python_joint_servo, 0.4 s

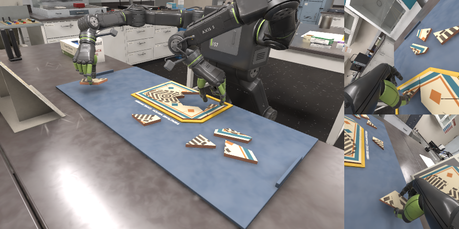R joints 94 38 -95 61 115 -57 -37, 638 -213 56, 1 1 -100, 61 79 2, 23, tips 15 21 124, 16 71 125, 7 45 63, -10 43 56, -22 42 51. L joints 119 21 -129 101 118 -105 164, 382 207 54, -26 3 -96, 25 -96 -10, 29, tips 15 -16 125, 16 -77 126, 6 -44 74, -10 -40 66, -22 -39 60. Torso joints 402. Base. Camera 951 663 399, -56 -66 -49, -77 63 2
right.servo_j([1.632, 0.666, -1.654, 1.059, 2.009, -0.989, -0.644])
right.gripper.move(0.023)
right.move_thumb(0.015, 0.021, 0.124)
right.move_index(0.016, 0.071, 0.125)
right.move_middle(0.007, 0.045, 0.063)
right.move_ring(-0.010, 0.043, 0.056)
right.move_little(-0.022, 0.042, 0.051)
left.servo_j([2.071, 0.371, -2.255, 1.755, 2.055, -1.834, 2.855])
left.gripper.move(0.029)
left.move_thumb(0.015, -0.016, 0.125)
left.move_index(0.016, -0.077, 0.126)
left.move_middle(0.006, -0.044, 0.074)
left.move_ring(-0.010, -0.040, 0.066)
left.move_little(-0.022, -0.039, 0.060)
torso.move(0.402)
base.move(0.000, 0.000, 0.000)

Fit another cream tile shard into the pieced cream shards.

right.servo_j([1.681, 0.708, -1.703, 1.224, 1.926, -0.910, -0.435])
right.gripper.move(0.007)
right.move_thumb(0.016, 0.034, 0.121)
right.move_index(0.017, 0.057, 0.122)
left.servo_j([2.196, 0.438, -2.245, 1.795, 2.013, -1.905, 2.715])
left.gripper.move(0.028)
left.move_index(0.016, -0.076, 0.126)
left.move_middle(0.006, -0.043, 0.074)
left.move_little(-0.021, -0.039, 0.059)
